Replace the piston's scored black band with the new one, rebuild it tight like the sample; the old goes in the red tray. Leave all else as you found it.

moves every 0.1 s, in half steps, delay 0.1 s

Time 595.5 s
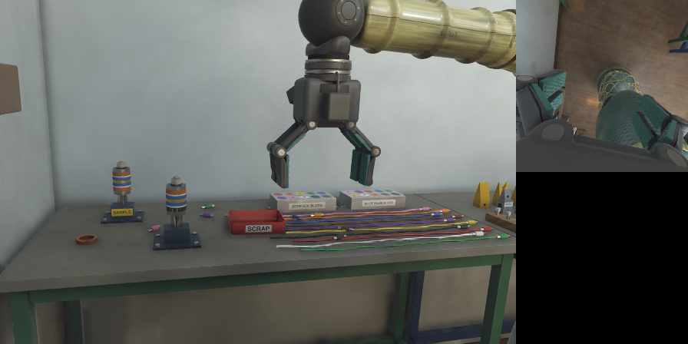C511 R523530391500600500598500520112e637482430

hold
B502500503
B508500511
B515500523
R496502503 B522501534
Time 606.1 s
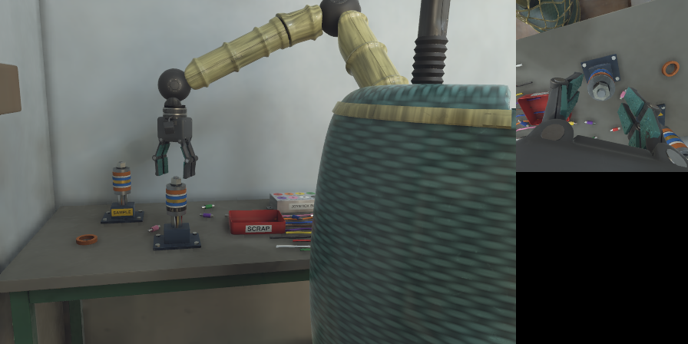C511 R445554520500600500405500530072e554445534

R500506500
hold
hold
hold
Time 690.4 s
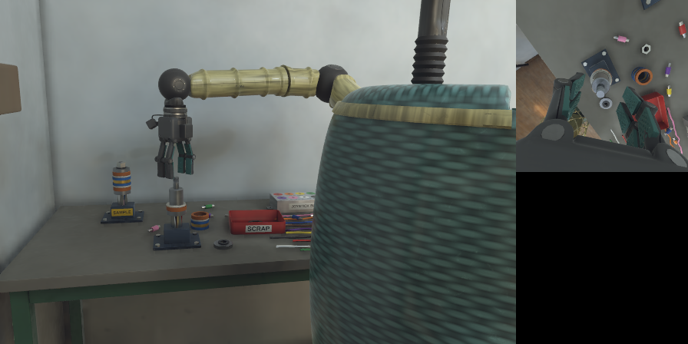C511 R445551521500600500553500585066e558490565

R519492561500500500512
R527514581
R532526588
R531540585
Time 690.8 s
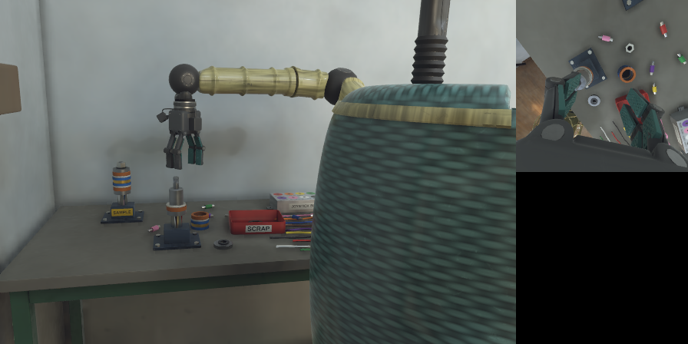C511 R450550535500600499553501585078e565492568

R526552578
R521570562
R516584545
R509594525
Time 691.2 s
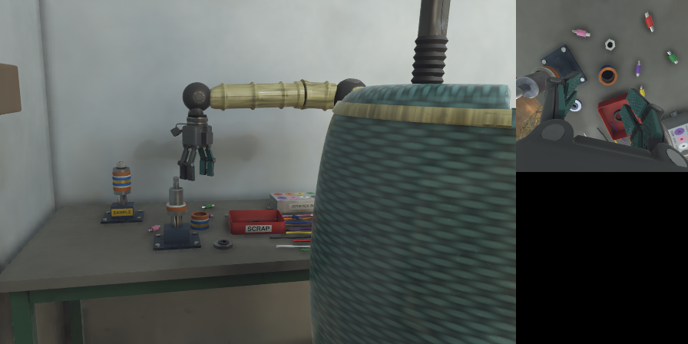C511 R456563551500600499553501585078e575500571

R505594512
R501574503e496532507
R500550500e497526505
R499526497
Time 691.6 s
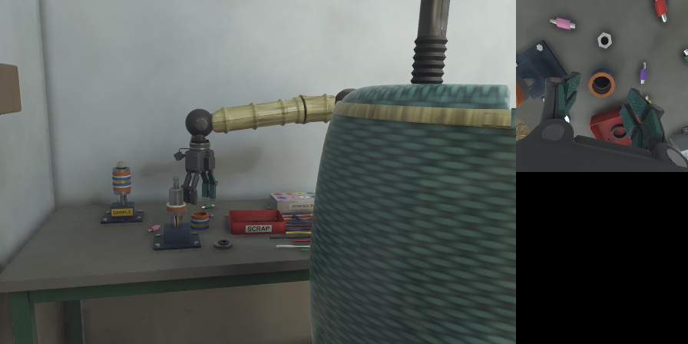C511 R457582554500600499553500585078e576508573

R499506497
hold
hold
R501518498500500500494
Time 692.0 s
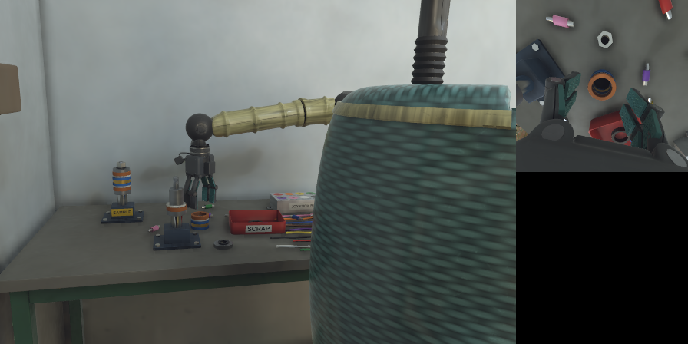C511 R457584554500600500553500585078e575509574

R501538498
R500558500
R498564499
R499556497
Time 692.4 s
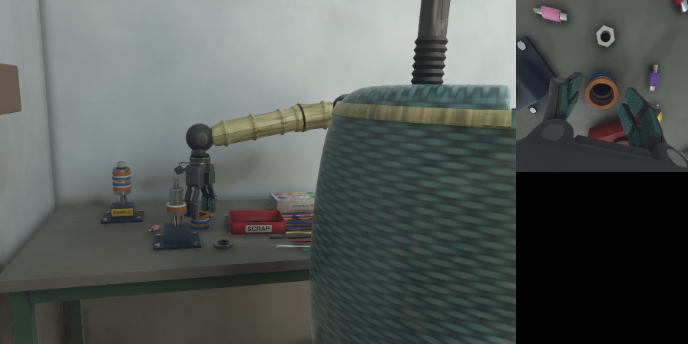C511 R457595554500600500553500585072e574513574

R499540497
R500520500
hold
hold
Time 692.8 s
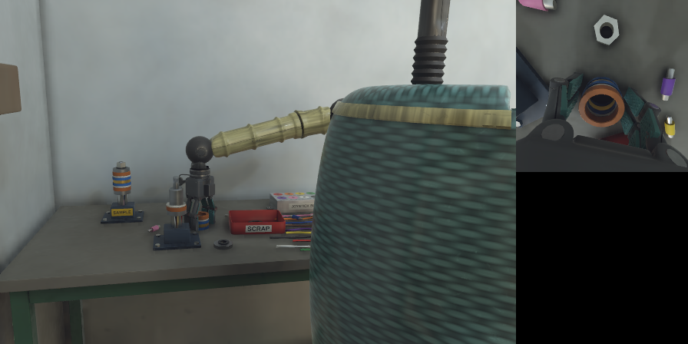C511 R457601554500600500553500585072e573515575

hold
R499498497500500500479
hold
hold
hold
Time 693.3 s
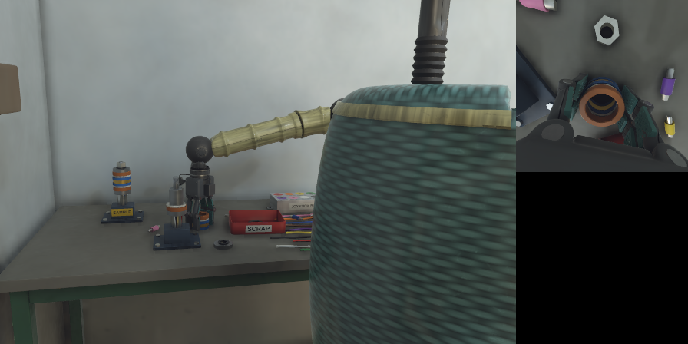C511 R457601554500600500553500585055e573515575

hold
R500500500502500501494
hold
hold
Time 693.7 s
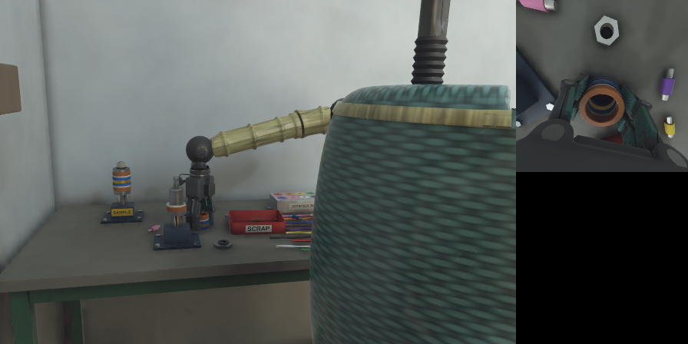C511 R457601554500600500553500585055e573515575

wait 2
R501476498
R501450498
R499424497
R499408497e507472495
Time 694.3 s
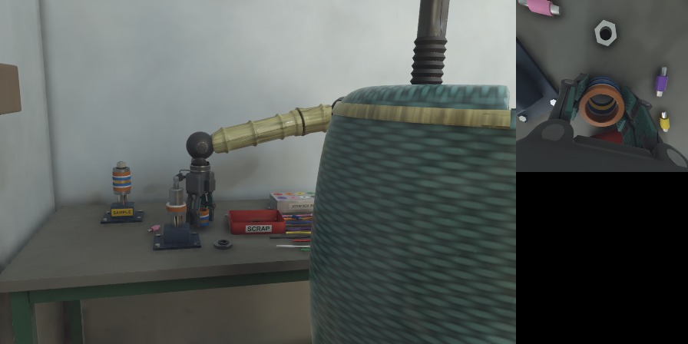C511 R457596554499600500553500585055e574513574

R499400497e506470494
R499400497e508466493
R497402489e500464491
R492404477
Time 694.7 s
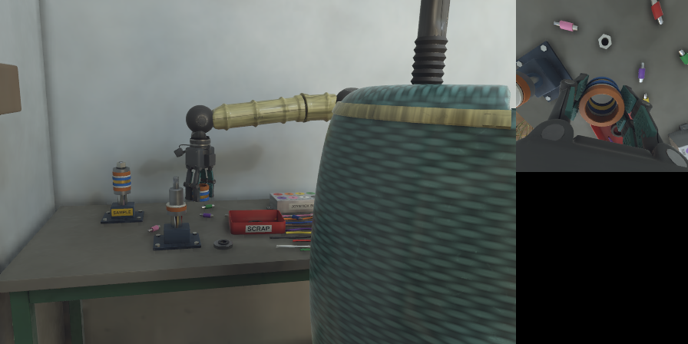C511 R457572553499600500553500585055e576504573

R485414460
R480426441
R473444424
R471460416
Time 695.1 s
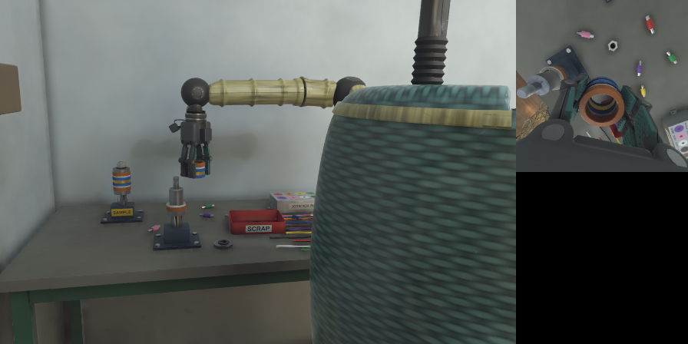C511 R454556545499600500553500585055e573497570

R469474410
R470480413498500499500
R477484430
R485488453
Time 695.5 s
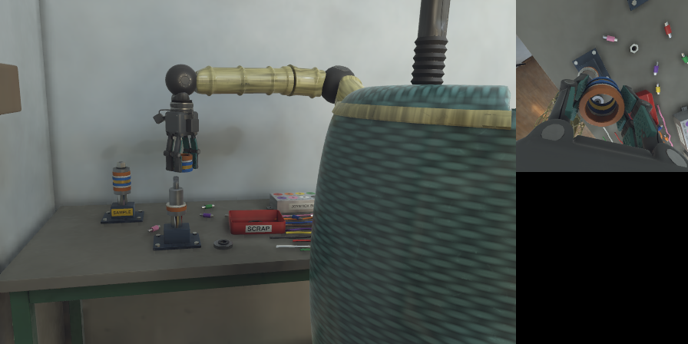C511 R447549526500600500553500585055e561490566

R495494477
R498498495
hold
hold
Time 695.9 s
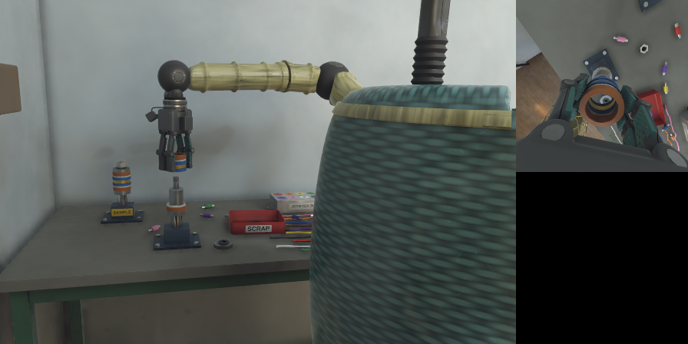C511 R445548520500600500553500585055e558488564

R501522498e497516505
R501544498
R499554502
R498550499
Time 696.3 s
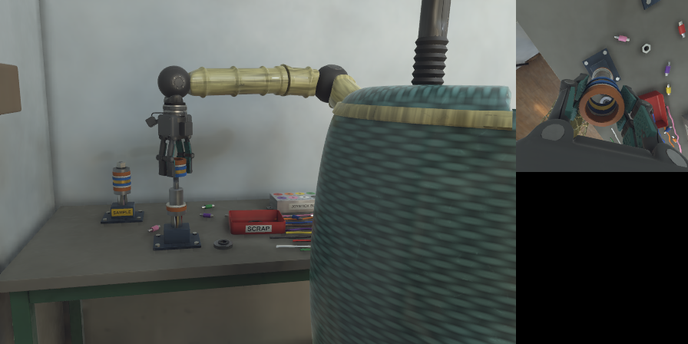C511 R445553520500600500553500585055e557491565

R499538497
R499526497
R500526500
R500532500
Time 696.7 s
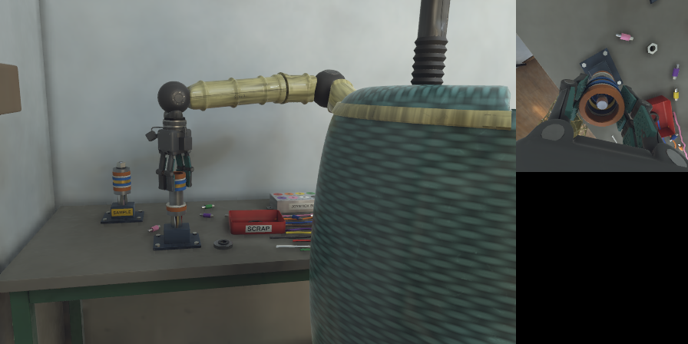C511 R445561520500600500553500585055e556494566

R500528500
R500526500
R498526499
R498522499
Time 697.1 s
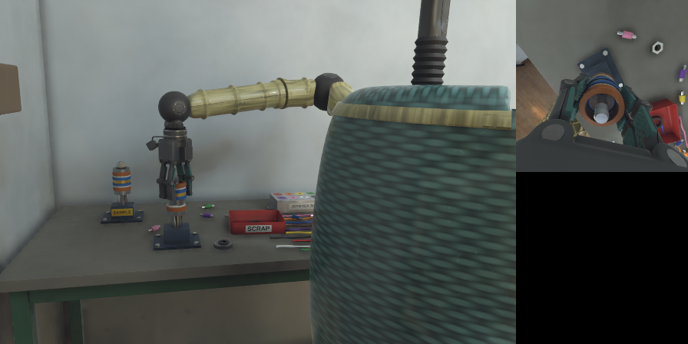C511 R445569520500600500553500585055e555497567

R500512500
hold
R499500497
hold
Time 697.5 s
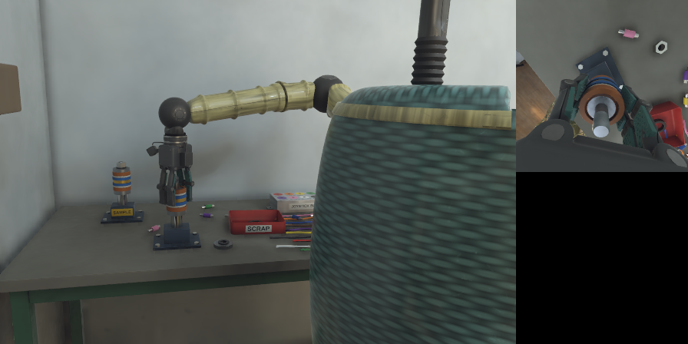C511 R445572520500600500553500585055e555498567

R501500498500500500514
R500500500
hold
hold
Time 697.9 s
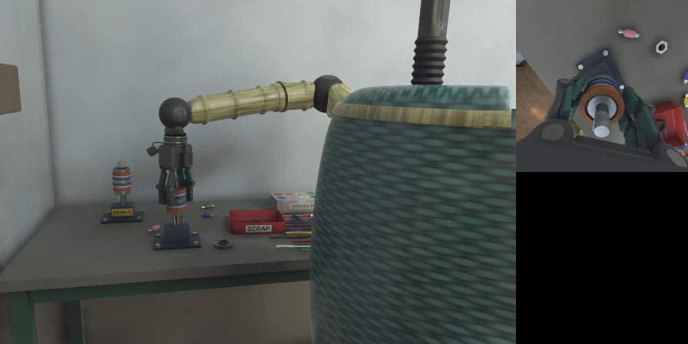C511 R445572520500600500553500585069e555498567

hold
hold
R501474498
R501446498
R499418497
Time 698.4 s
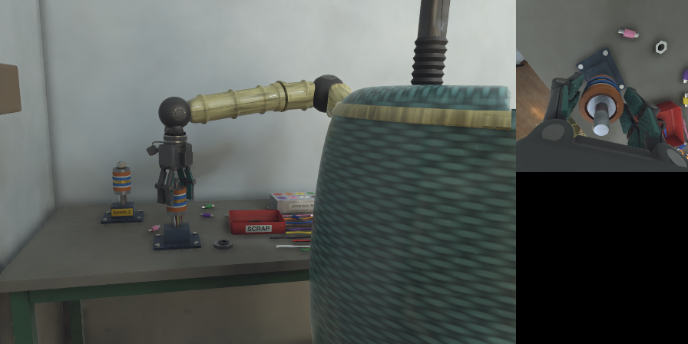C511 R445570520500600500553500585069e556497567

R501406498
R510416499
R524440497500500500509
R551476494e543500510
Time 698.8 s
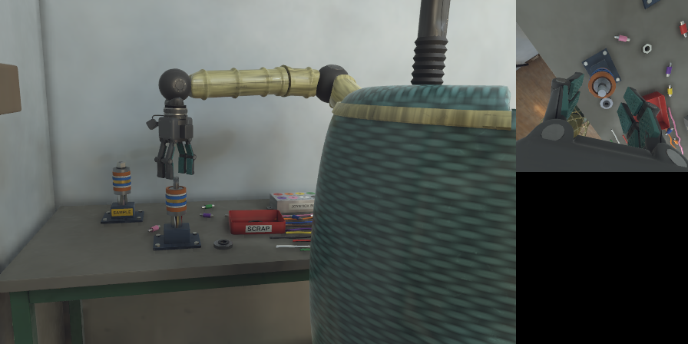C511 R446551520500600500553500584069e558490565

R576508489e560516519
R593528489
R595538488
R586554488
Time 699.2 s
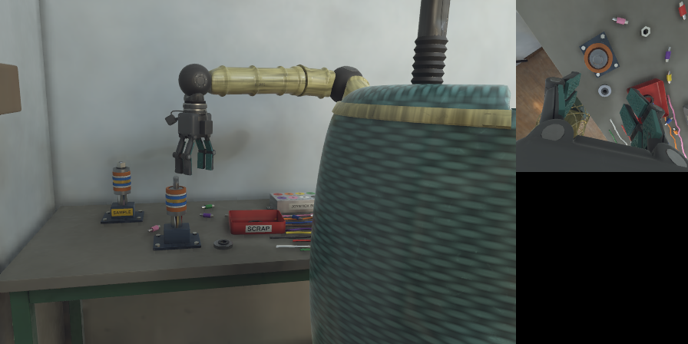C511 R461551518499600500553500585078e572491568

R570572488
R549588493
R530598496
R513602498e494546511
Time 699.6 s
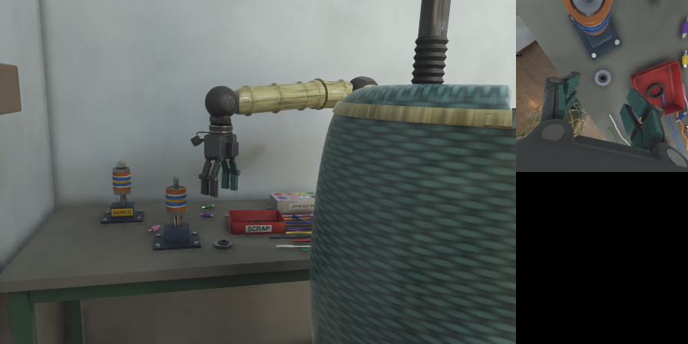C511 R477566516499600500553500585078e584499572

R503598499
R501580498
R501554498
R501526498
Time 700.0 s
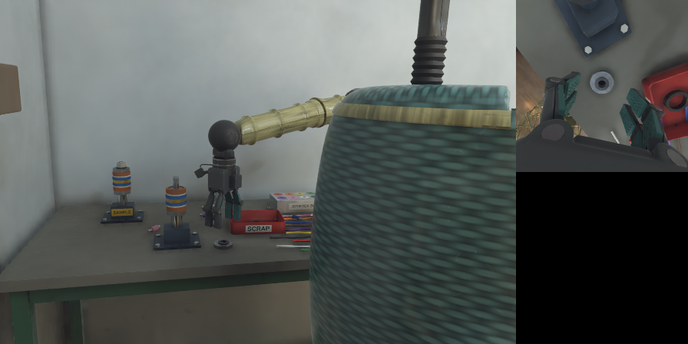C511 R479587515500600500553500585078e583508574

hold
hold
hold
R498522499500500500490
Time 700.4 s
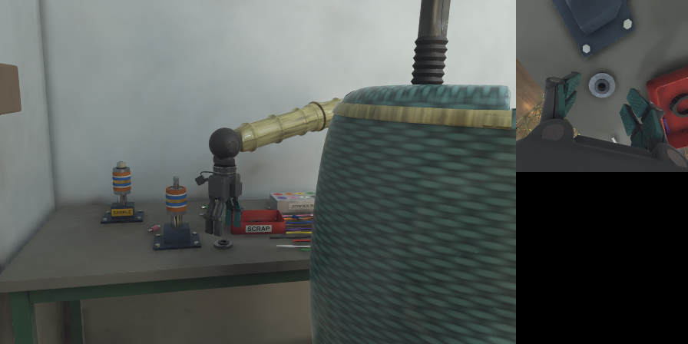C511 R479590515500600500553500585078e582509574

R498542499
R497548501
R497540501
R500522500
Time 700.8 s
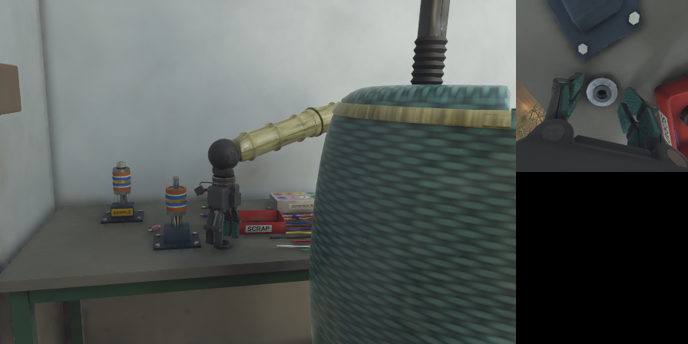C511 R479599515500600500553500585068e580511575

R501506498
hold
hold
R498498499500500500478
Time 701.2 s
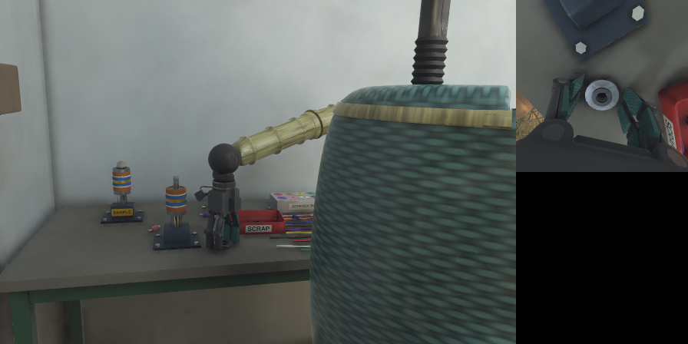C511 R479601515500600500553500585068e580512575

hold
hold
hold
hold
R500500500500500500493
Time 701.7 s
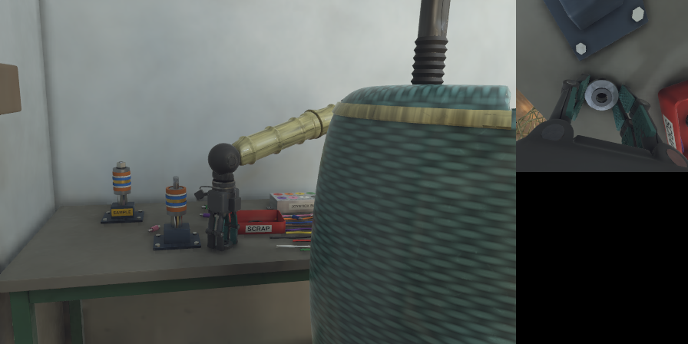C511 R479601515500600500553500585052e580512575

hold
R500500500500500500504
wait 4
R501476498
R501448498e511484497
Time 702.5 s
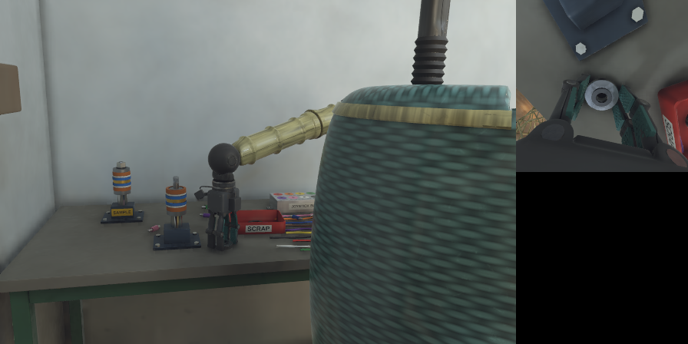C511 R479601516500600500553500585052e580512575

R501420498e515474494
R499404497e513470493
R498396499
R496398500501500498500
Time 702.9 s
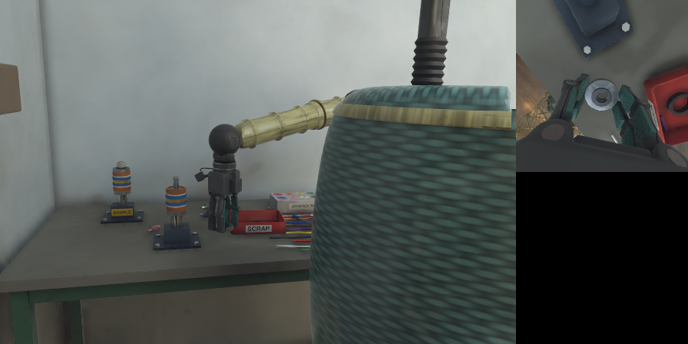C511 R479585515499600500553501585052e583507574

R488398500
R477400501
R455412503
R435426506
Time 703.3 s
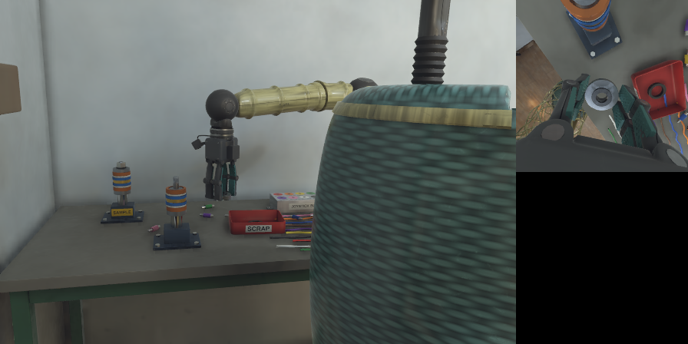C511 R476563516500600500553500585052e583498571

R418444508
R408460509e425478482
R408472509e425486482
R417482509
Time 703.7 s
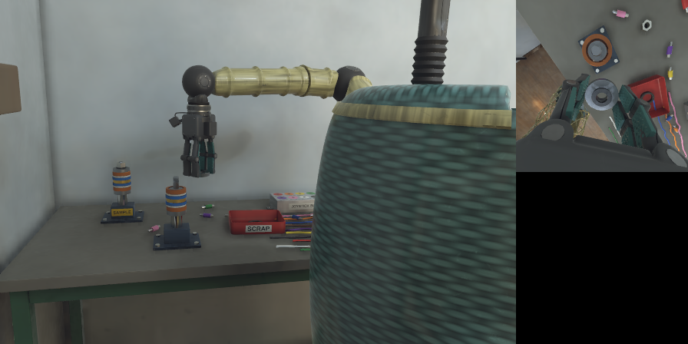C511 R457549518501600500553500585052e565490566

R442498507
R467512502
R486516501
R497512501
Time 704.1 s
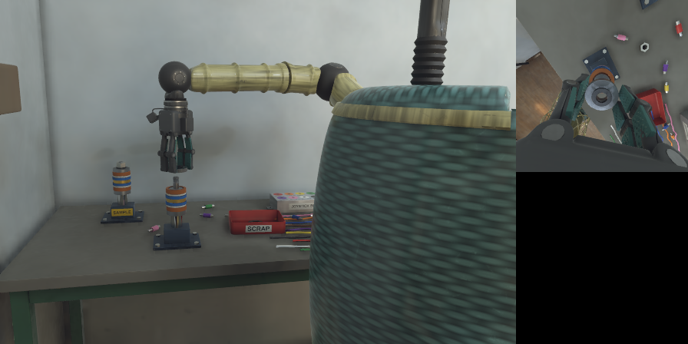C511 R446549520501600500553500585052e558489565

hold
R501500498
hold
hold
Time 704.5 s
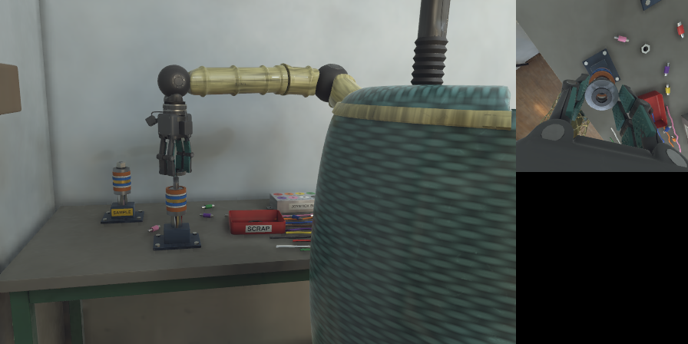C511 R445551520500600500553500585052e557490565

R500502500
R498506499
R498508499
R498508499
R501508498
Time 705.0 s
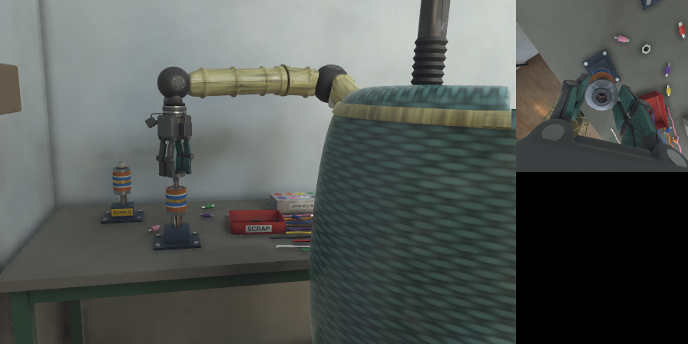C511 R445552520500600500553500585052e557490565

R501508498
R501508498
R501508498
R500508500
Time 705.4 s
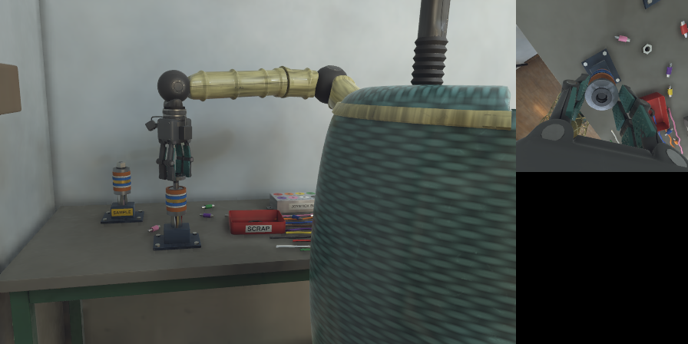C511 R445554520500600500553500585052e557491565

R498508499
R499508497
R501508498
R501508498
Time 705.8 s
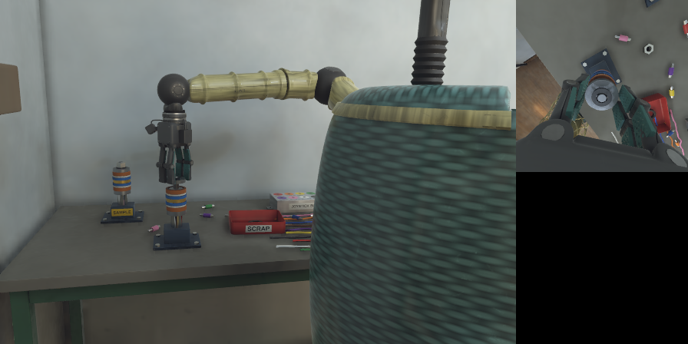C511 R445557520500600500553500585052e557492566

R500508500
R498508499
R498508499
R501508498
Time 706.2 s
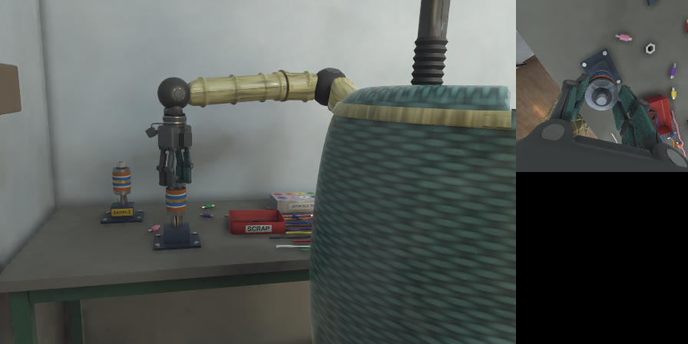C511 R445559520500600500553500585052e556493566

R501508498
R500506500
hold
R501498498
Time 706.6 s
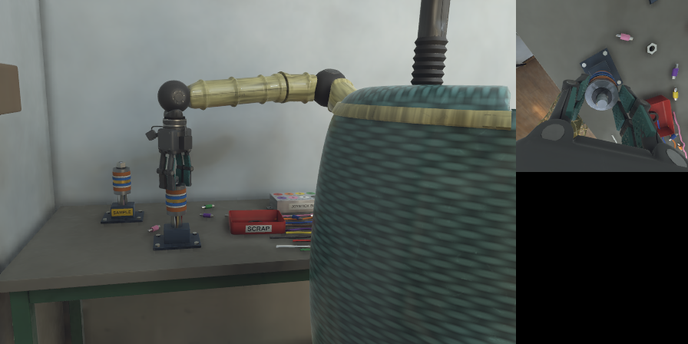C511 R445561520500600500553500585052e556493566

hold
R498498499
hold
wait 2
R501500498500500500514
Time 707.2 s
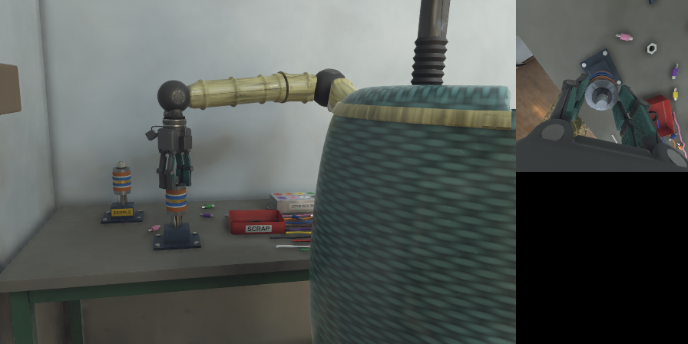C511 R445560520500600500553500585052e556493566

hold
hold
hold
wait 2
R500474500
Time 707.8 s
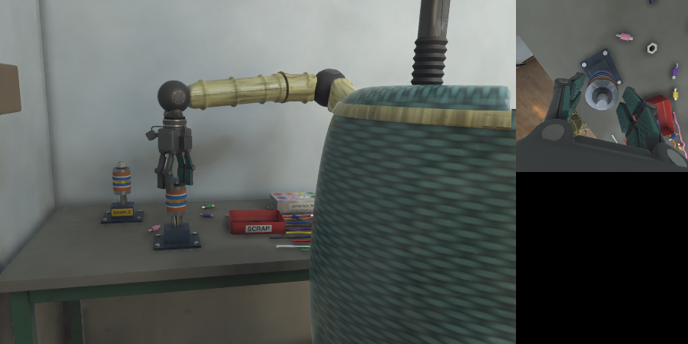C511 R445561520500600500553500585066e556493566

R499450502
R497438505
R496442516
R489468544
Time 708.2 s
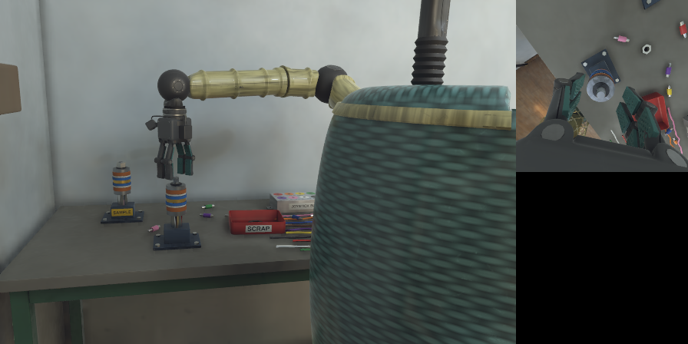C511 R445550521500600500553500585066e558489565

R484498571500500500494
R481518590
R479522596
R479530593
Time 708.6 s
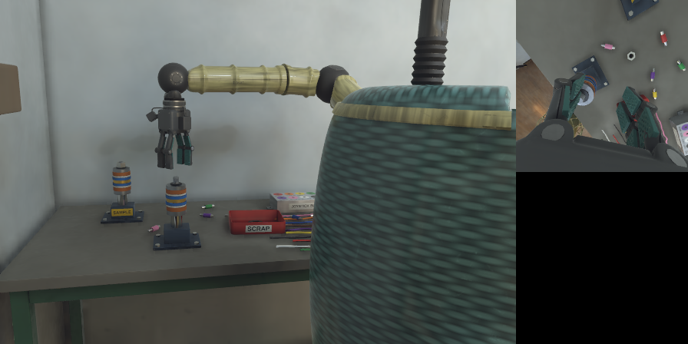C511 R441550538500600499553500585066e559492566

R480540587
R481558576
R484576562
R490590540
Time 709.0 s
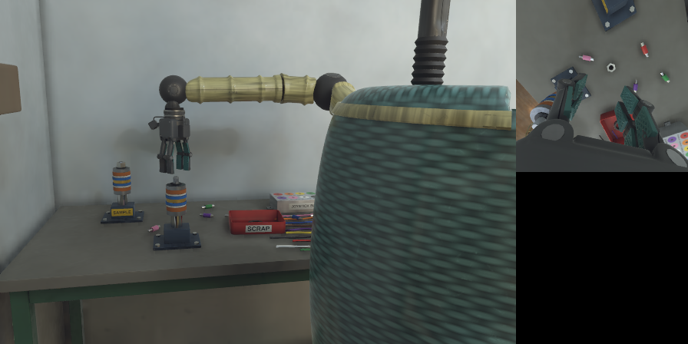C511 R437560556501600499553500585060e557499568

R496598520
R499600506
R500596500e497544510
R499578497
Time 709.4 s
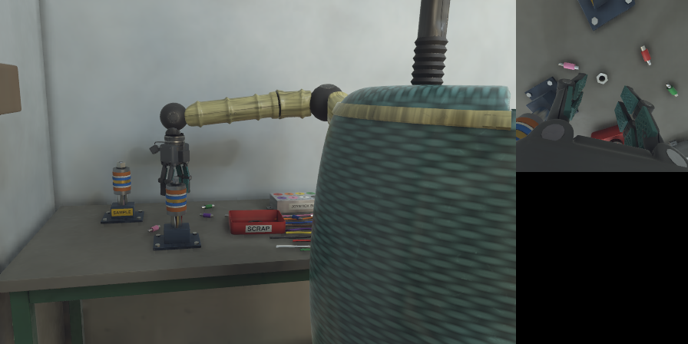C511 R437582561501600500553500585060e556508570

R500554500
R501524498
R501506498
hold
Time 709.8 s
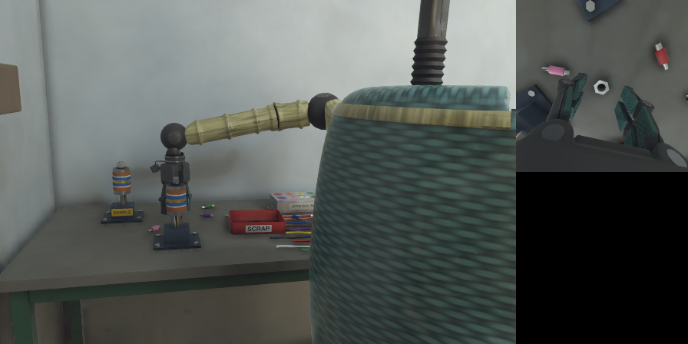C511 R437592561500600500553500585060e555511571

hold
R498516499500502500484
R498532499
R498538499
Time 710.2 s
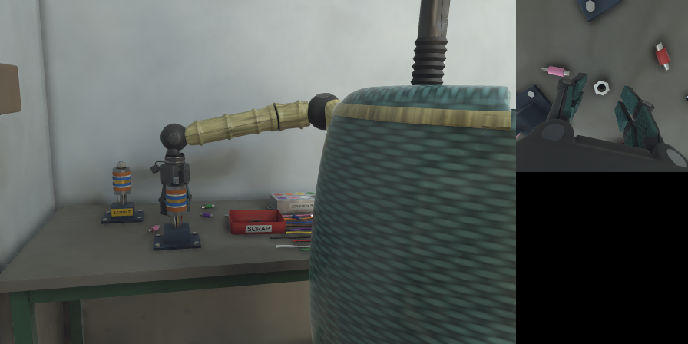C511 R436595561500600500554500584050e554513571

R498534499500502500500
R498518499
R498504499
hold
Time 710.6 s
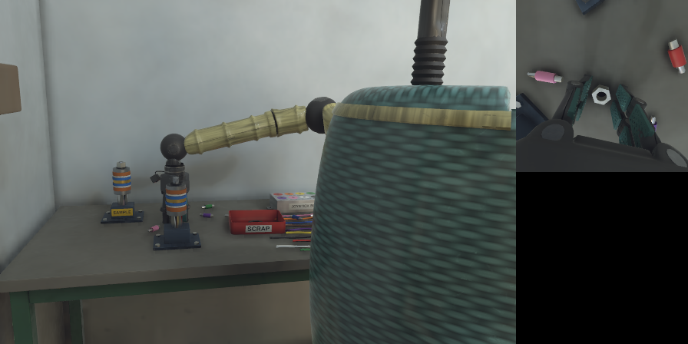C511 R436600561500600500555500584044e553515571

hold
R501498498500500500476
hold
hold
hold
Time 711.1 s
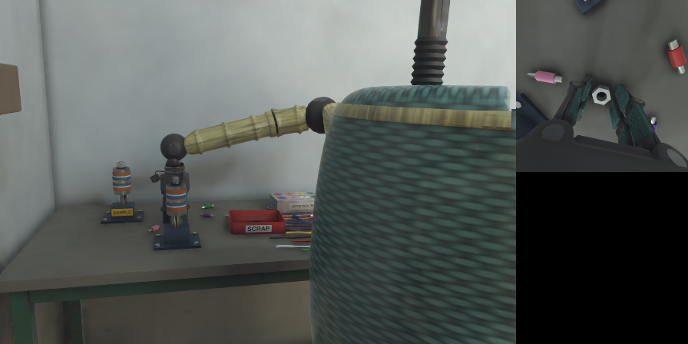C511 R436600561500600500555500584032e553515571

R498500499
hold
R501500498500500500494
hold
hold
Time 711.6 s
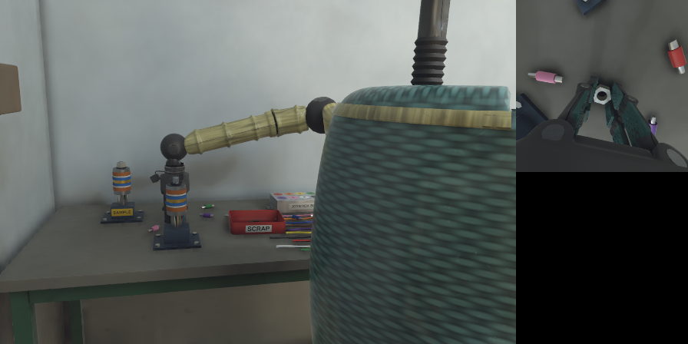C511 R436600561500600500555500584024e554515571

hold
R498472499
R498442499
R501414498
R502398496
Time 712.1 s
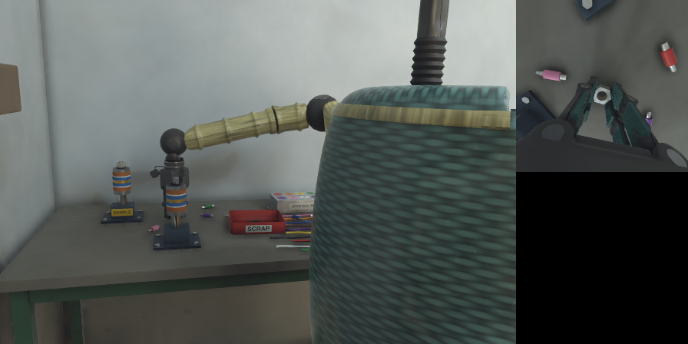C511 R436594561500600500555500584024e554512571

R499390497
R501392494
R505396478500498500500
R509402459500496500500e509464491
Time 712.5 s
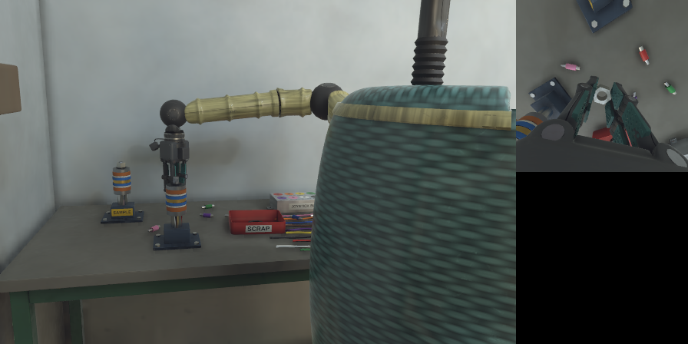C511 R436568560500600500555500584024e557500568

R515418435501494498500e507468492
R518438417501492498500
R521456404500490500500
R523470399498490499500
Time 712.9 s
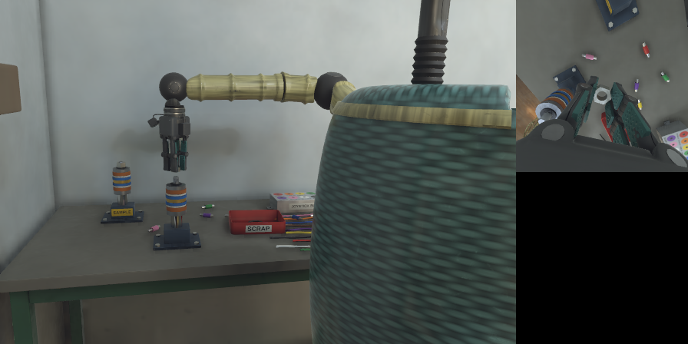C511 R440552545500600501550500586024e559493567

R523476399498490499500
R521482404498492499500
R514500428498494499500
R508514456498496499500
